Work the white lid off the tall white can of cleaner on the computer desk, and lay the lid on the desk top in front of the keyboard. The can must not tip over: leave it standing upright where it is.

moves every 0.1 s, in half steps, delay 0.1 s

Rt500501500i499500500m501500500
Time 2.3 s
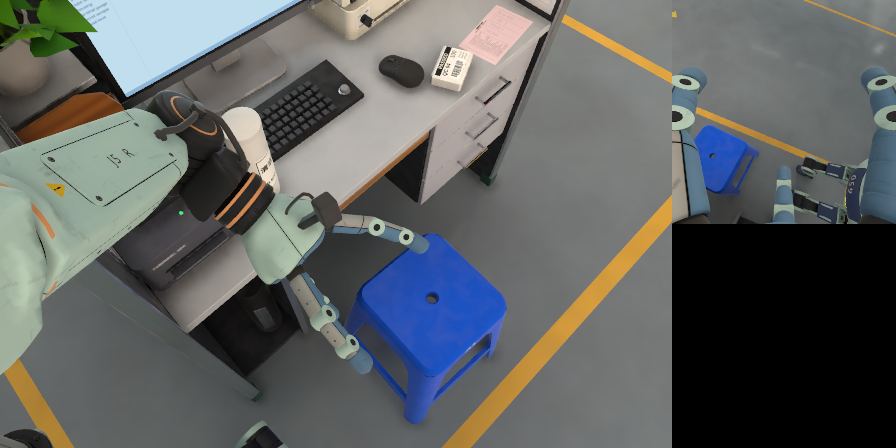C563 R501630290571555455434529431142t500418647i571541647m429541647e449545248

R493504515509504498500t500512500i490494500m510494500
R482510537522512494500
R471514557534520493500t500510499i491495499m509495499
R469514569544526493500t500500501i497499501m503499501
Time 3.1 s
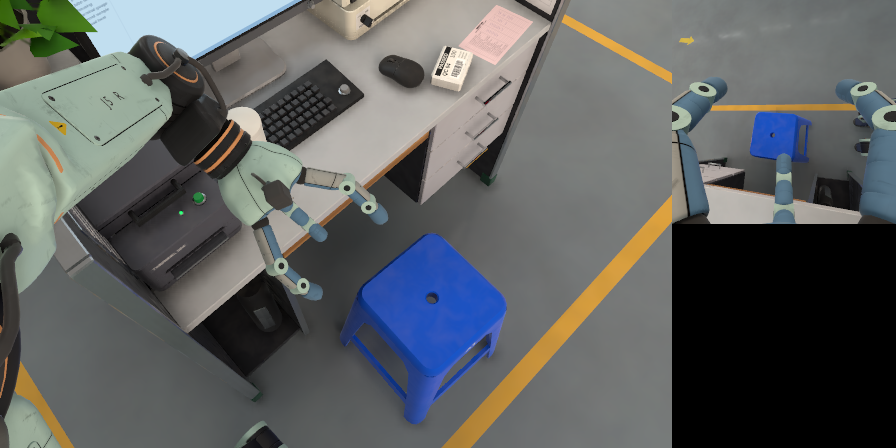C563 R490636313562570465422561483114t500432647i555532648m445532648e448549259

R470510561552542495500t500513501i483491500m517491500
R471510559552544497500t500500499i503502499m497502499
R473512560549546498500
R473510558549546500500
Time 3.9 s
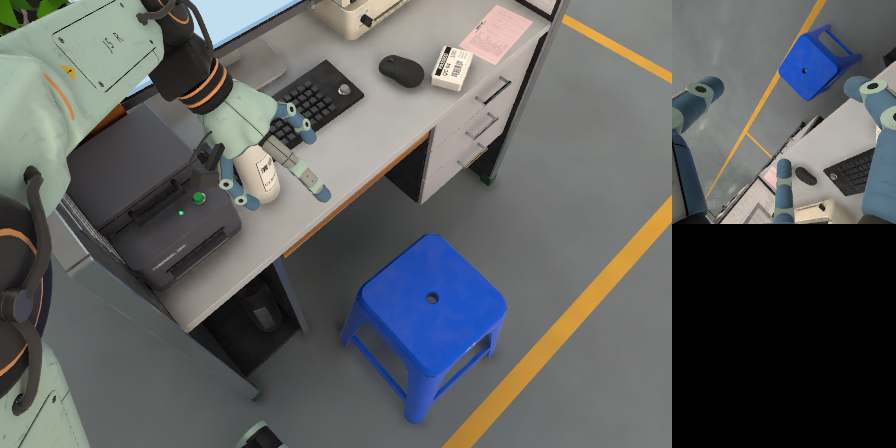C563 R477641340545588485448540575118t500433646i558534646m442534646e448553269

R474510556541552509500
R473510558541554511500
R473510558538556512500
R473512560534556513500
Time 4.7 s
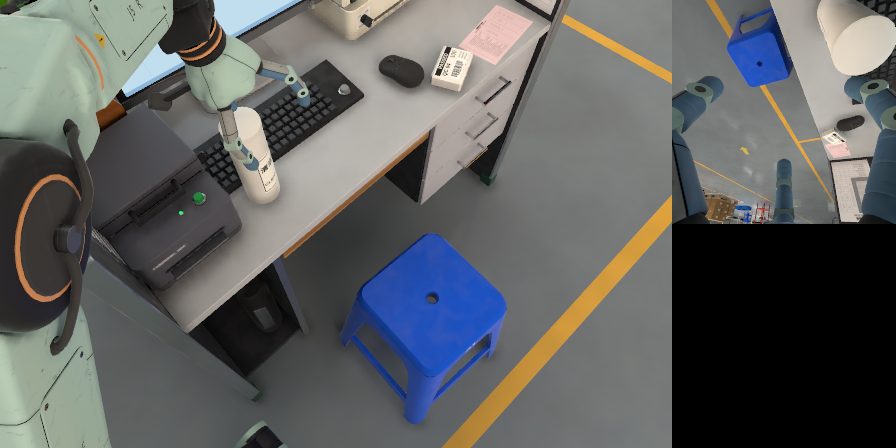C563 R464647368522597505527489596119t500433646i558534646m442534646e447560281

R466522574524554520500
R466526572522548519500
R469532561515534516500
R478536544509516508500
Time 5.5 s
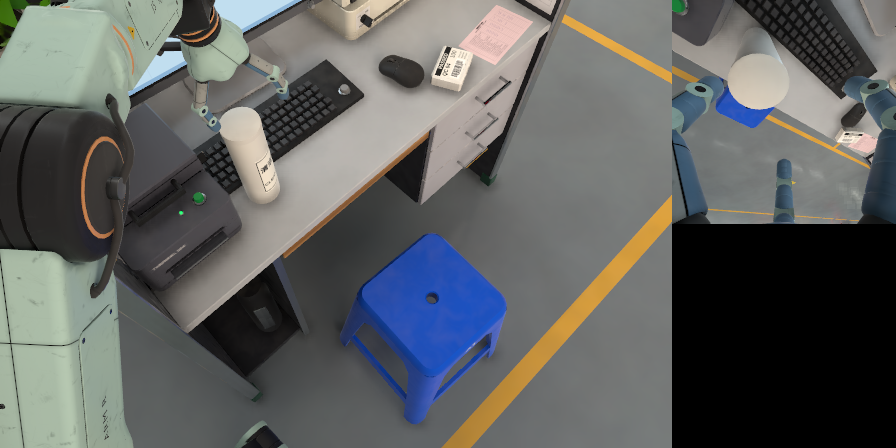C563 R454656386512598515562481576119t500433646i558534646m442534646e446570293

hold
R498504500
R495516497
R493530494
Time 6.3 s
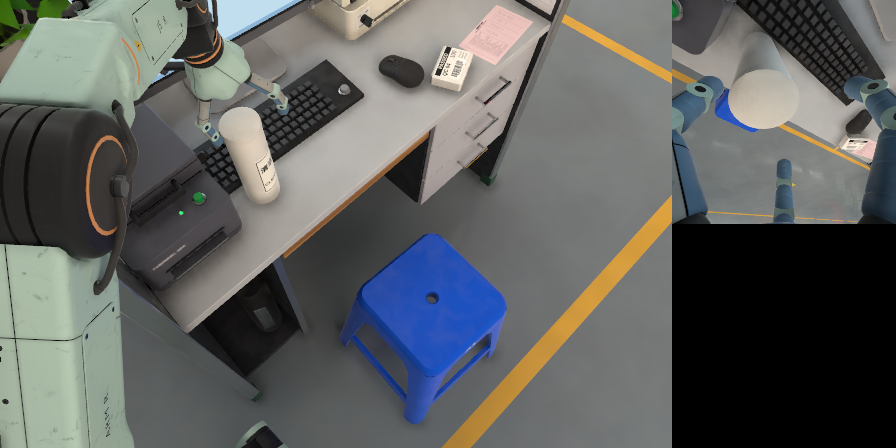C563 R453667385512598515562481576119t500433646i558534646m442534646e446572295

R500528500
R500520500
R500510500
hold
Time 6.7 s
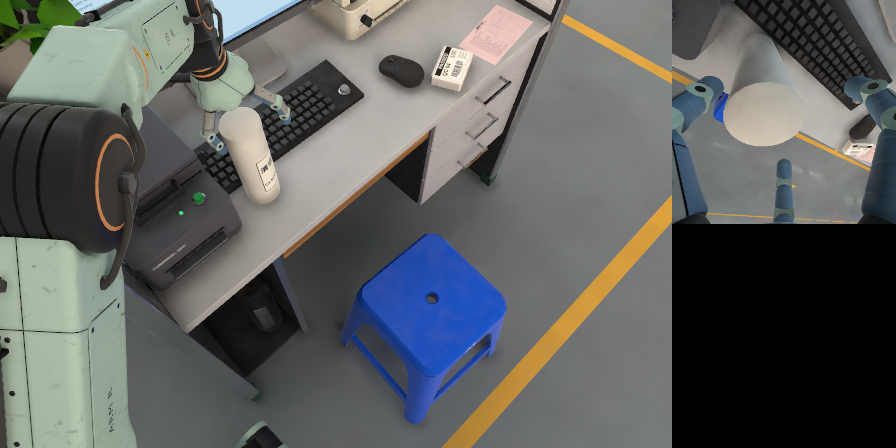C563 R453671385512598515562481576119t500433646i558534646m442534646e446573296

hold
Rt500502500i499499500m501499500
Rt500506500i495497500m505497500
hold
Ri495497500m505497500
Ri495497500m505497500
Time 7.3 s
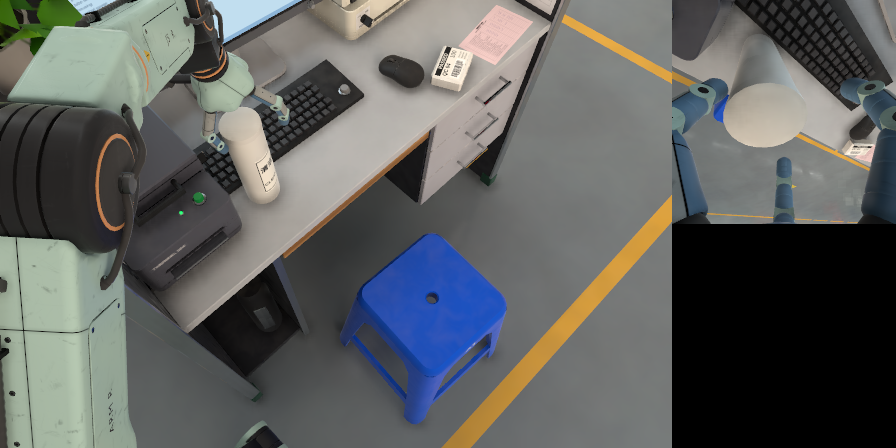C563 R453671385512598515562481576109t500438646i554531646m446531646e446573296

Rt500501500i495497500m505497500
Rt500502500i495497500m505497500
Rt500504500i495497500m505497500
Rt500504500i495497500m505497500
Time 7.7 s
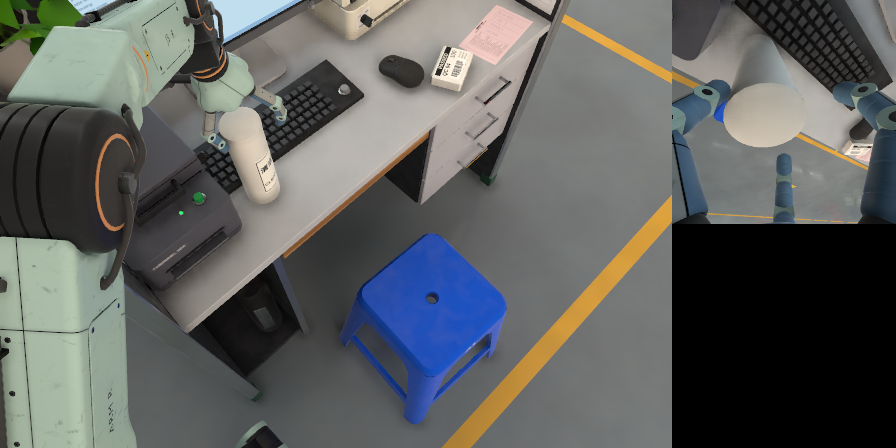C563 R453671385512598515562481576099t500439646i548528646m452528646e446573296

Rt500499500i495497500m505497500
Ri495497500m505497500
Ri495497500m504497500
Ri496497500m504497500
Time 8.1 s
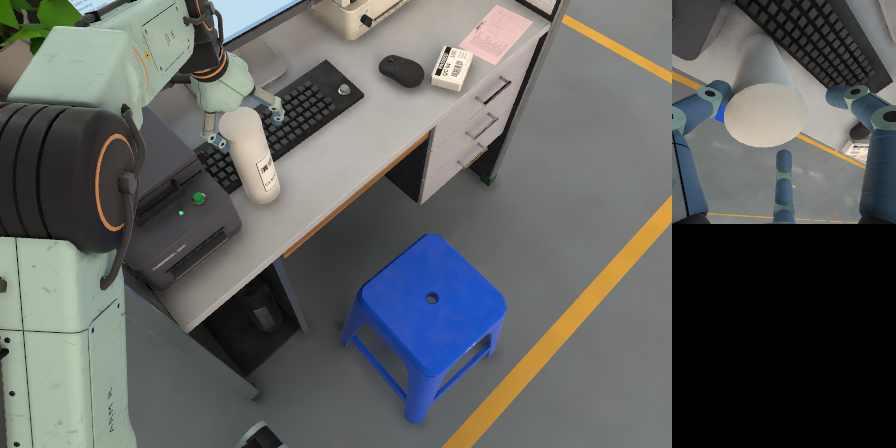C563 R453671385512598515562481576090t500439646i543525646m458525646e446573296

Ri496497500m504497500
Ri496498500m504498500
Ri496498500m504498500
Ri496498500m504498500
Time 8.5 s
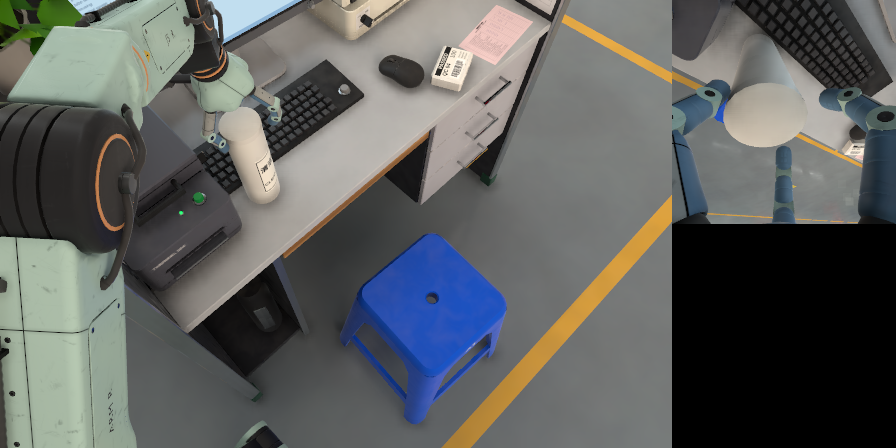C563 R453671385512598515562481576083t500439646i538522646m462522646e446573296

Ri496498500m504498500
Ri496498500m504498500
Ri496498500m504498500
Ri496498500m504498500
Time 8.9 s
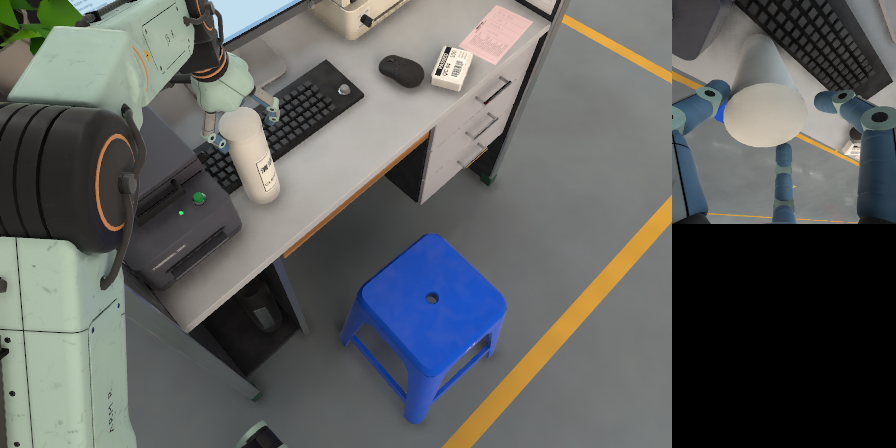C563 R453671385512598515562481576077t500439646i533519646m466519646e446573296

Ri496498500m504498500
Ri496498500m504498500
Ri496498500m504498500
Ri496498500m504498500
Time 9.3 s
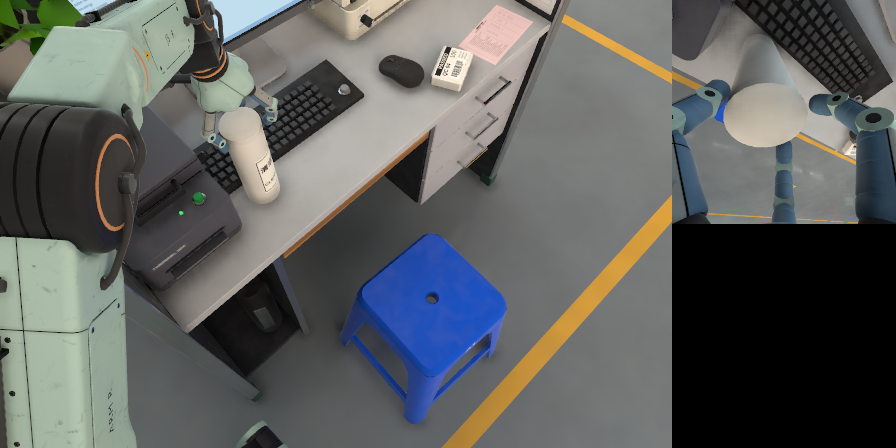C563 R453671385512598515562481576070t500439646i529517646m471517646e446573296

Ri496498500m504498500
Ri496498500m504497500
Rt500505500i500499500m501499500
Rt500512500i493496497m507496497
Rt500520499i483490492m517490492
Rt500527497i474485486m526484486
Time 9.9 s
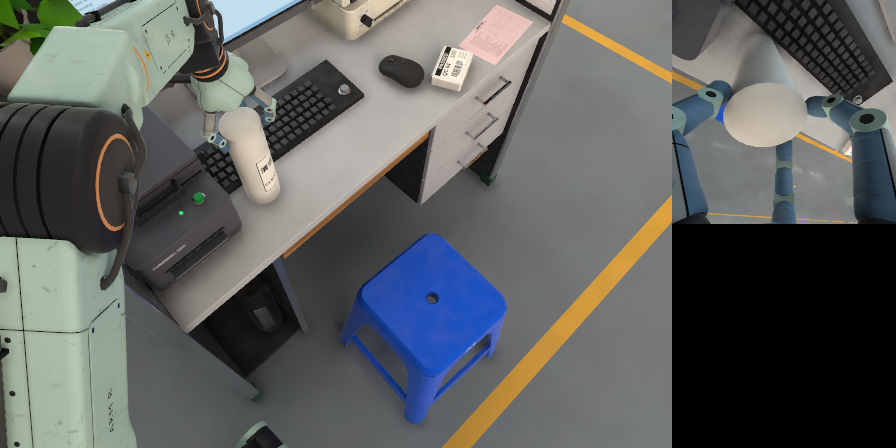C563 R453671385512598515562481576063t500441646i525515646m474516646e446573296

hold
R500500500i478484488m522484488
Rm519485489
Ri480483489
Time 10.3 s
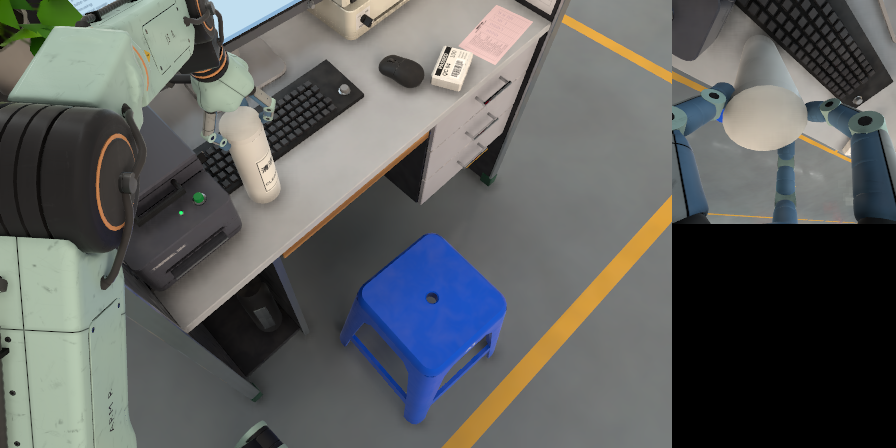C563 R453671385512598515562481576057t500443646i522516645m479515645e446573296

hold
Rt500520499i485486493m514487493
Rt500512500i493491497m506491497
Rt500506501i499495500m499495500
Ri499495499
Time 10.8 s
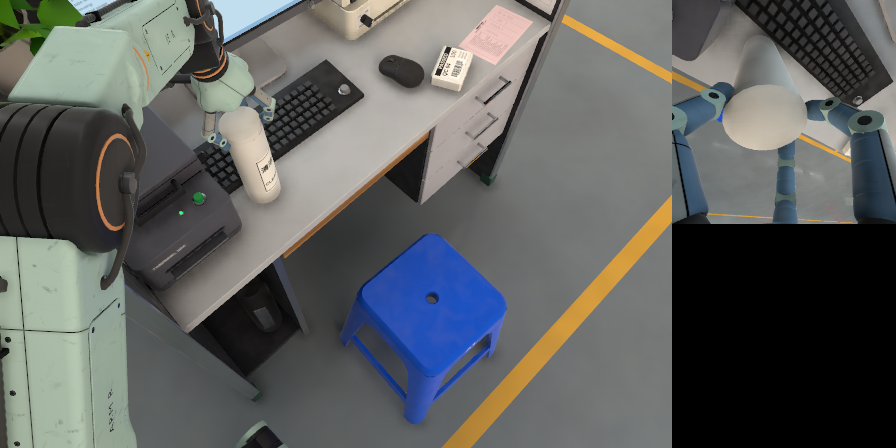C563 R453671385512598515562481576059t500442646i523515646m477516646e446573296

hold
R500500500
R500498500
R500496500
R500490500
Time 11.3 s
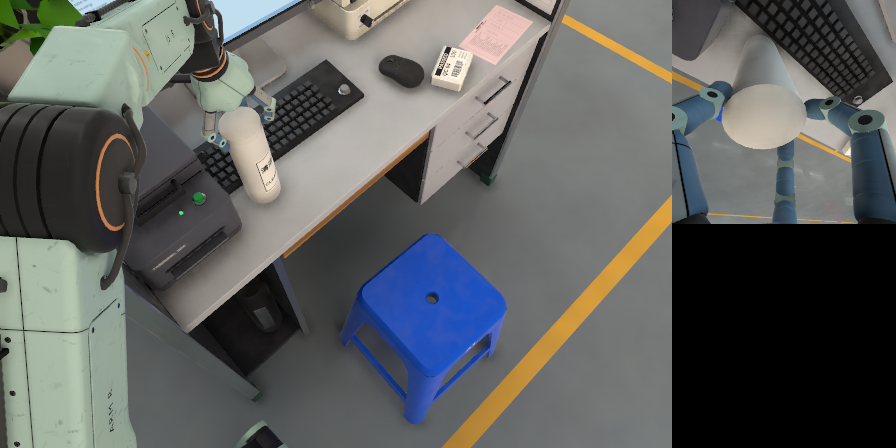C563 R453671385512598515562481576062t500441647i523515646m475516646e446573296

R500484500
R502472500
R506462501
R519452506t500507500i499497499m503494498
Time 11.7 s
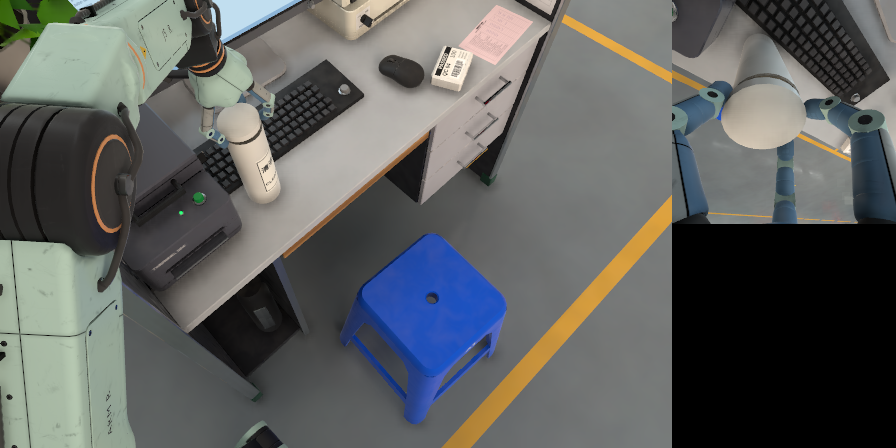C563 R453666385512598515562481576060t500442647i523514646m475516646e446572294

R538448512498502502500
R559462519
R578482527495504503500
R580514527495506505500
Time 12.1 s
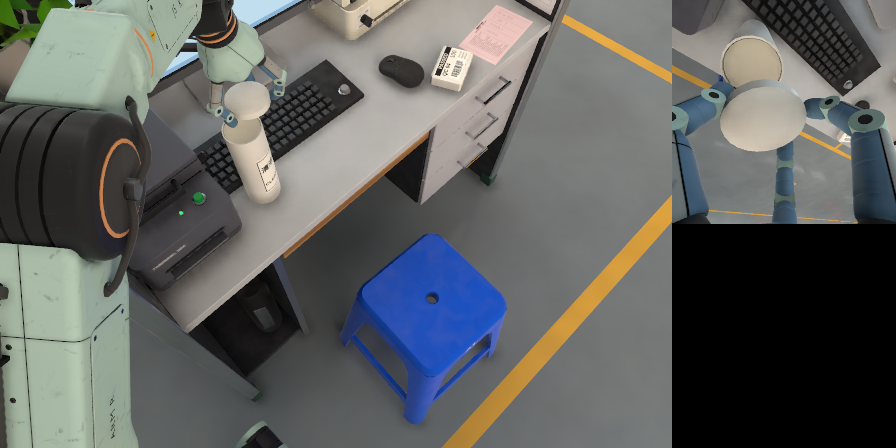C563 R464657389511598514563483576060t500442647i524514646m475516646e451575297

R572546526495508505500
R559568521495508505500i498498500
R544584516495508505500
R528590510495508505500
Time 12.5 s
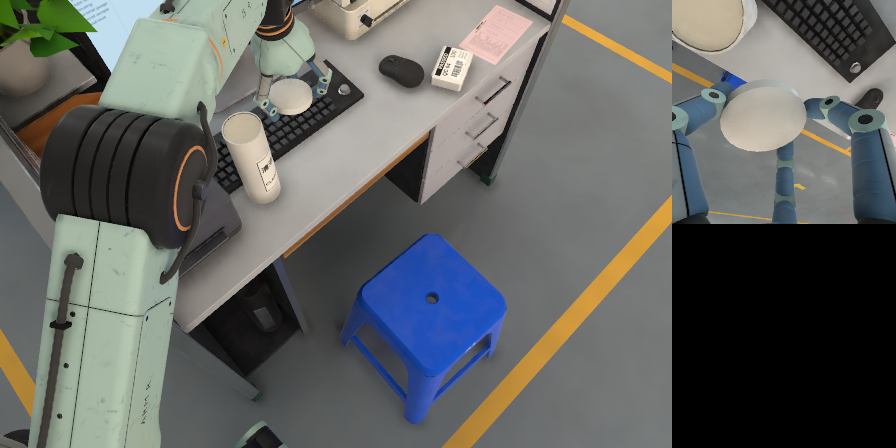C563 R478668393507599508568489573060t500442647i523515646m475516646e458589305

R519594508495508505500
R513594505495508505500
R507598504495508505500
R503596503495506505500
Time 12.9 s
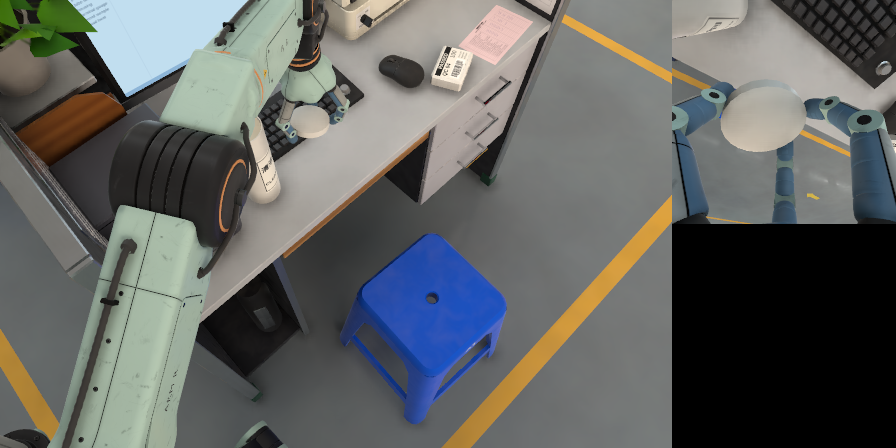C563 R482689395503600503573496569060t500443646i523515646m475516646e461604312

R503596503495506505500
R502588500
R500580500500502502500
R500566500
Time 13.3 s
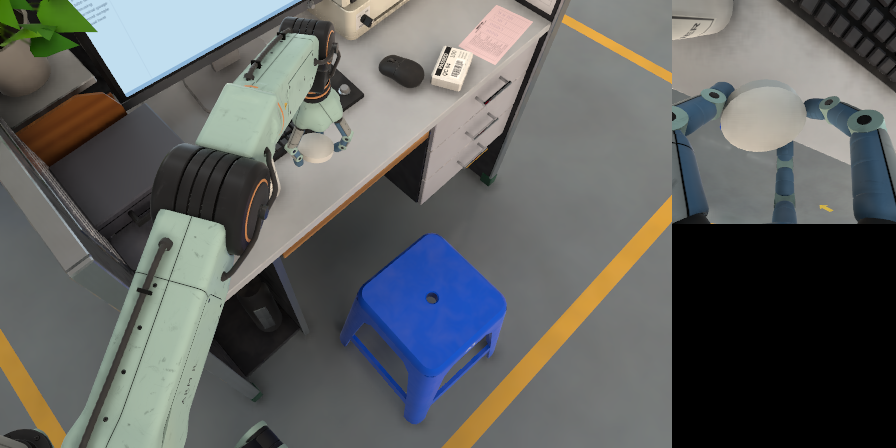C563 R482709395500600500575500566060t500443646i523515646m475516646e462619315

R500554502
R500538502
R500526500
R500516500
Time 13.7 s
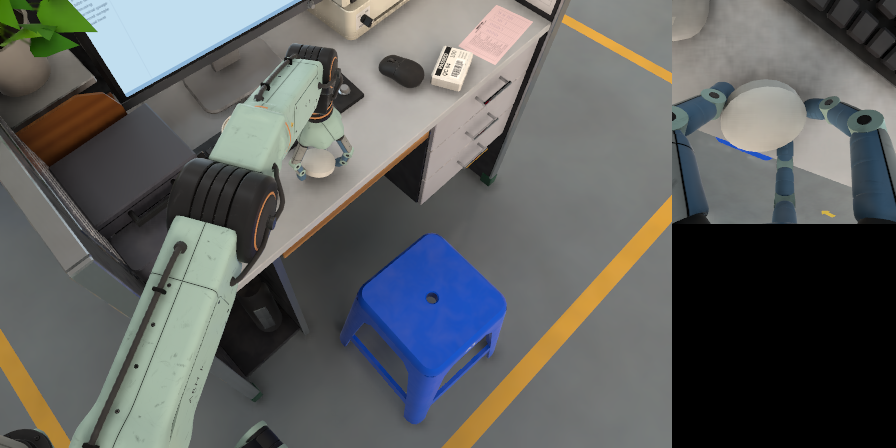C563 R482720395500600499575501566060t500443646i523515646m475516646e463626316

R500510500
R500506500
R500504500
hold
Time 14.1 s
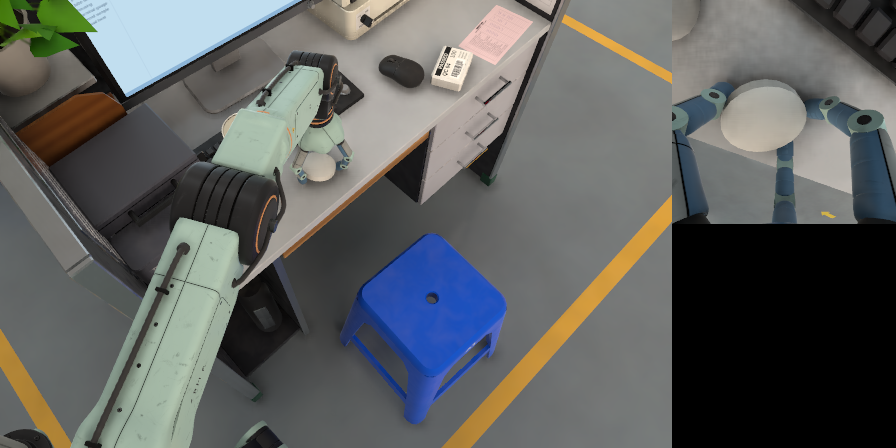C563 R482722395500600500575500566060t500443646i523515646m475516646e463627316

R500500500
Ri498499499m503495499
Rt500503500i499499499m501497499
Rt500499500i501500500m499500500
Rt500497500i503501500m498501500
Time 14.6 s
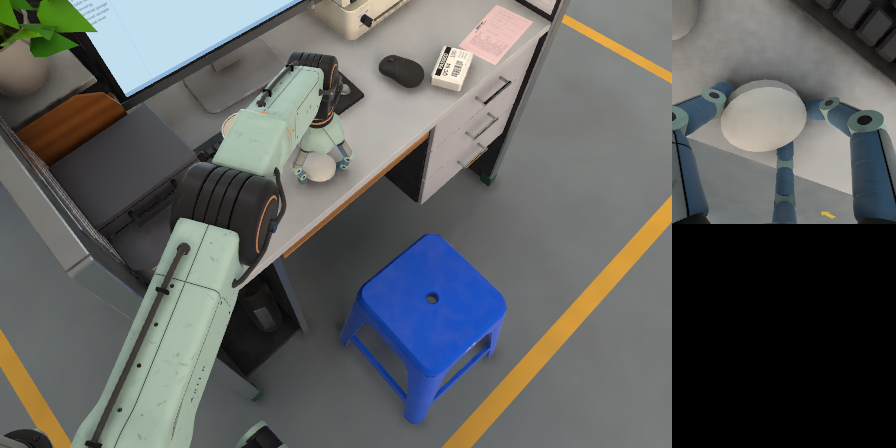C563 R482722395500600500575500566061t500442646i523515646m474516646e463627316

Rt500496500i504502500m496502500
Rt500489500i516509500m483509500
Rt500483500i529516501m469517499
Rt500489500m469517498
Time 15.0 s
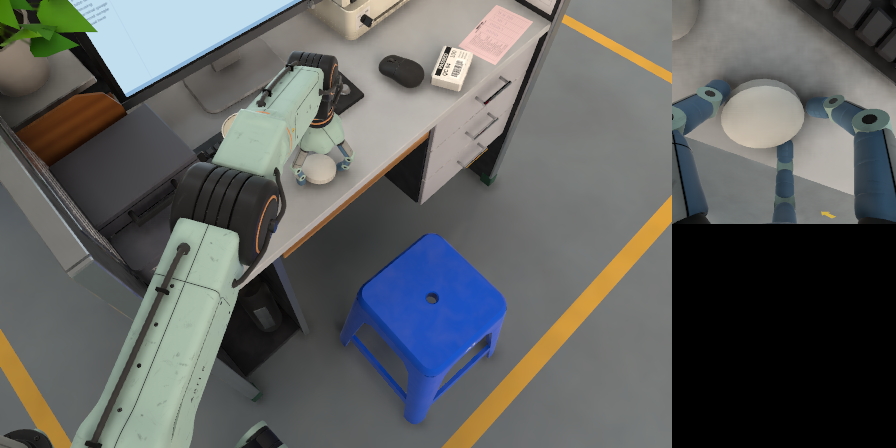C563 R482722395500600500575500566082t500433647i533521647m465521647e463627316

Rt500499500i517509500m475513497
Rt500507500i508504499m494503499
Rt500509500i505502499m503498501
Rt500508500i504501499m507496502
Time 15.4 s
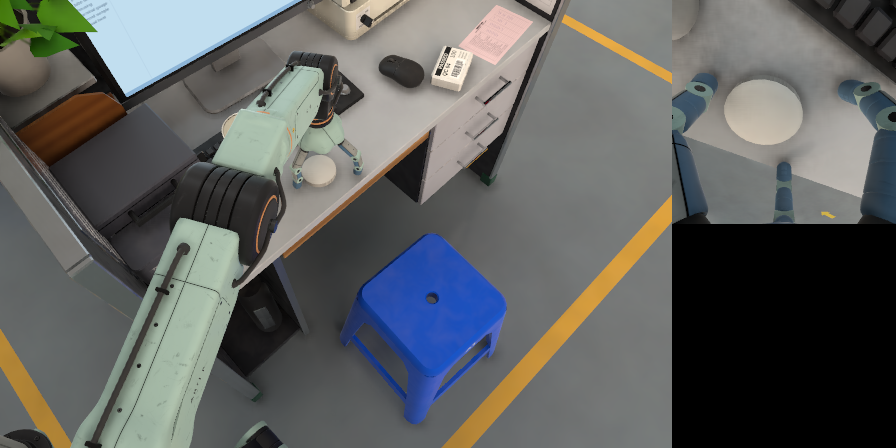C563 R482722395500600500575500566119t500431647i555532647m439535645e463627316

Ri501500500m505497501
Rt500502500i499499500
hold
R500490500
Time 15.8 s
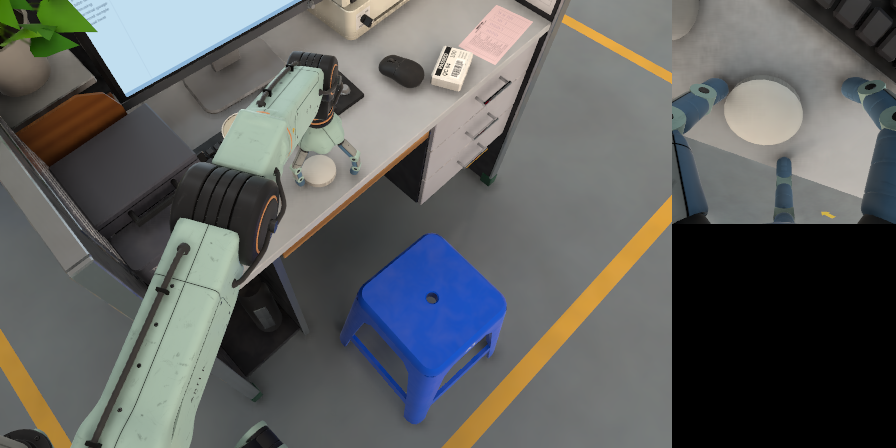C563 R482722395500600500575500566112t500437647i556532647m445532646e463627316

R500476500
R502460498
R505444497
R512432492504500499500
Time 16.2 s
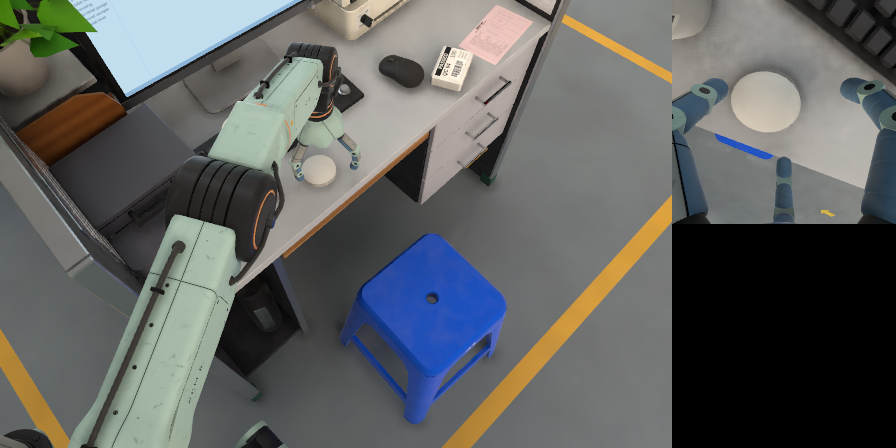C563 R483713395500600500575500566111t500437647i555532647m445532646e463620315

R521422486513500497500
R531418480519500496500
R540424476522500494500
R549432472524500493500
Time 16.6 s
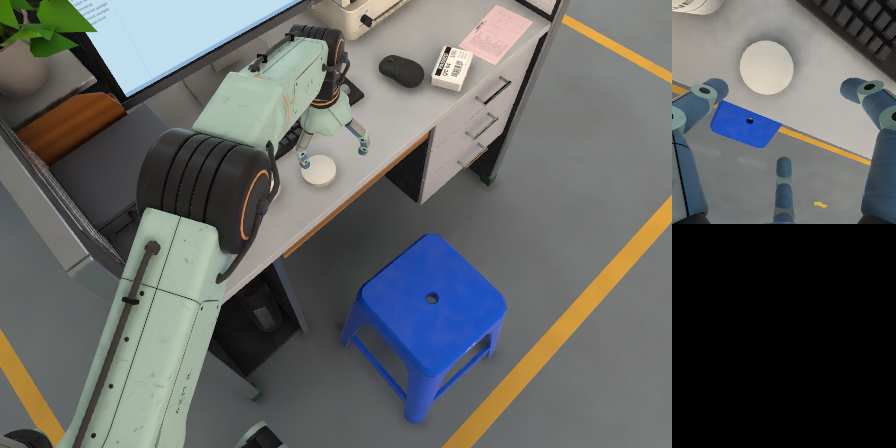C563 R489697391503599513575489565111t500437647i555532647m445532646e466597307

R554438469524500493500
R552450468521500496500
R547464473515500497500
R532478484509500498500
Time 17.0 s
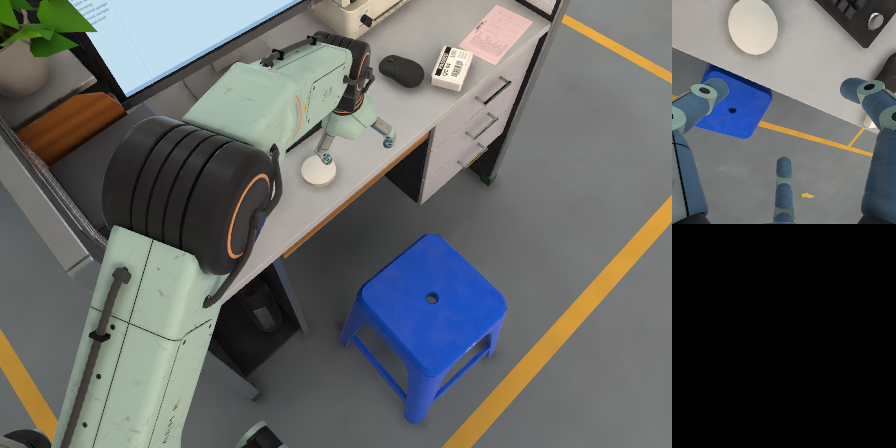C563 R501685385507595529574476562111t500437647i555532647m445532646e469582296

R511490494502500498500
hold
hold
hold
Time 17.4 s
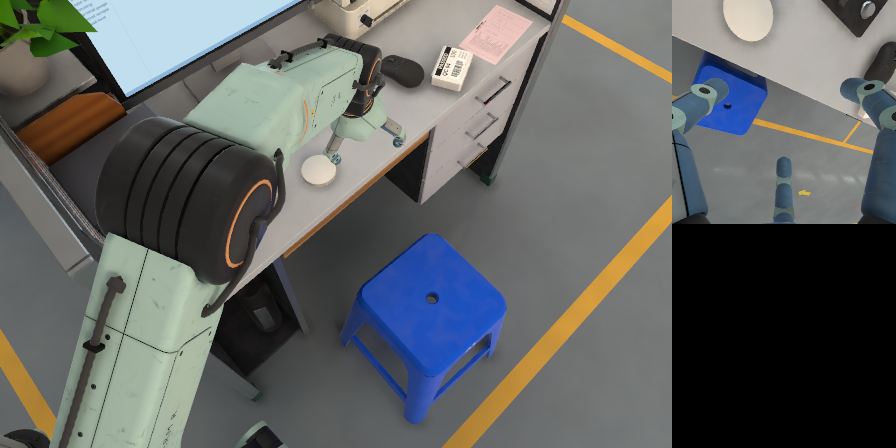C563 R502684384508595530574474562111t500437647i555532647m445532646e470581295

hold
hold
hold
hold
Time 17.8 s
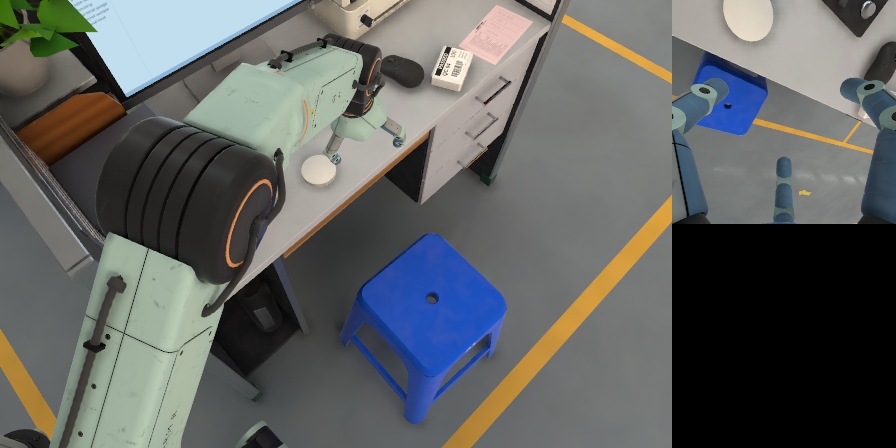C563 R502684384508595530574474562111t500437647i555532647m445532646e470581295

hold
hold
hold
hold
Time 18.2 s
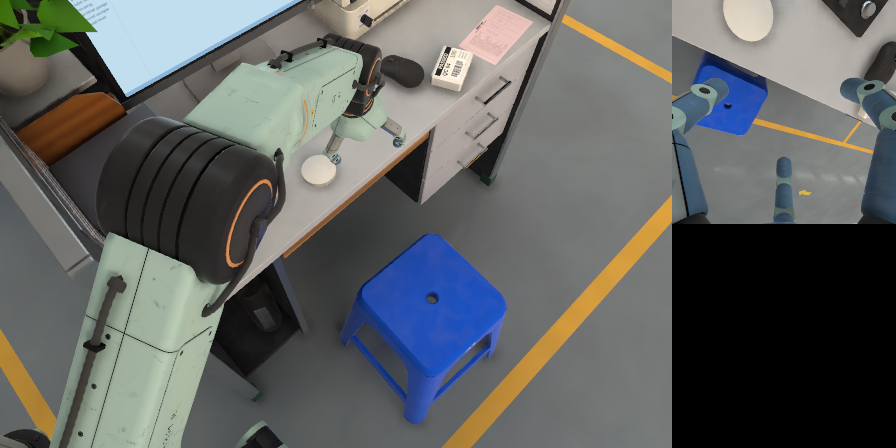C563 R502684384508595530574474562111t500437647i555532647m445532646e470581295

done
